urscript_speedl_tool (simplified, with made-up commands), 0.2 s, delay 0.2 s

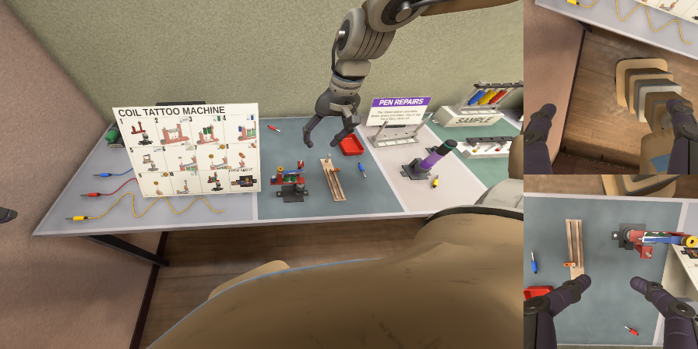R 165 330 349, -1 100 -1, -100 -1 -5, 46, tips 0 -32 146, 0 31 146. L -376 190 54, 0 100 0, 92 0 38, 126, tips 0 75 146, 0 -74 147. Base. Camera 1356, 0 81 59, 100 0 0

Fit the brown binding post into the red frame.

right: speedl(in_tool([-0.072, -0.195, 0.048, 0.00, 0.03, -0.14]), a=5)
right: rq_move(163)
right: set_thumb([0.000, 0.000, 0.000])
right: set_index([0.000, 0.000, 0.000])
left: speedl(in_tool([0.001, 0.002, 0.000, 0.00, 0.00, 0.00]), a=5)
left: rq_move(0)
left: set_thumb([0.000, 0.000, 0.000])
left: set_index([0.000, 0.000, 0.000])
set_base([0.000, 0.000, 0.00])
